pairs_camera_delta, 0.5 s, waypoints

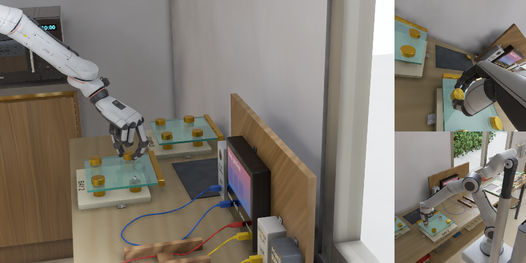R -222 67 2045, 3 94 34, 93 10 -34, 30, tips 21 40 177, 35 90 178, 9 92 178, -14 61 79, -31 60 72. Base. Camera 829, -3 -94 -34

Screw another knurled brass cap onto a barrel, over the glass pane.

position x=+1 y=+1 z=+0 rotation rx=+0.6 ry=+26.6 rz=+9.5 grip=-15 thumb thumb_x=+3 thumb_y=+34 thumb_z=-12 index index_x=-4 index_y=-17 index_z=-5 middle middle_x=-1 middle_y=-15 middle_z=-5 ring ring_x=+0 ring_y=+0 ring_z=+0 little little_x=+1 little_y=+0 little_z=+0 | base forward=+0 left=+0 turn_left=+0.0
